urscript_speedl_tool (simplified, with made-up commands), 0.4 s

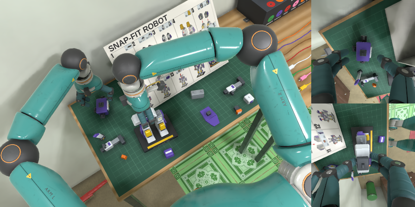R -125 730 356, 1 100 -3, 42 -3 -91, 30, tips 0 -23 145, 12 23 146, -12 25 146. L -309 815 468, -1 100 0, 99 1 10, 67, tips 0 42 145, 12 -41 147, -12 -41 147. Base. Camera 898, -11 88 47, 99 12 0

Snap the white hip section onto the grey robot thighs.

right: speedl(in_tool([0.006, -0.003, 0.001, 0.01, 0.01, -0.02]), a=5)
right: rq_move(223)
right: set_thumb([0.000, 0.000, 0.000])
right: set_index([0.000, 0.000, 0.000])
right: set_middle([0.000, 0.000, 0.000])
left: speedl(in_tool([0.000, 0.000, 0.000, 0.00, 0.00, 0.00]), a=5)
left: rq_move(119)
left: set_thumb([0.000, 0.000, 0.000])
left: set_index([0.000, 0.000, 0.000])
left: set_middle([0.000, 0.000, 0.000])
set_base([0.000, 0.000, 0.000])
